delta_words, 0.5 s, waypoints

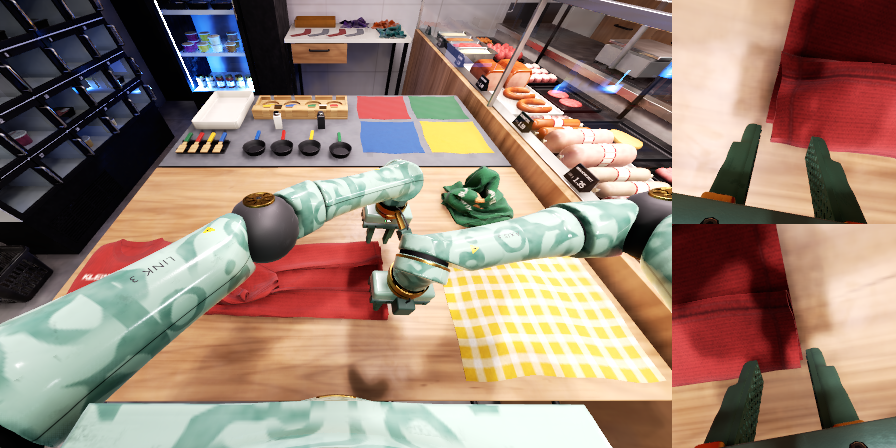R 112 504 169, -9 100 0, 100 9 0, 35. L 113 509 351, -8 100 -1, -100 -8 -1, 36. Base. Head 0 52. Camera 1351, 0 78 62, 100 0 0

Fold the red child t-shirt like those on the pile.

R down 29 away 4 tipaway 0 L left 2 down 26 near 12 tipaway 0 B500500500 E501500
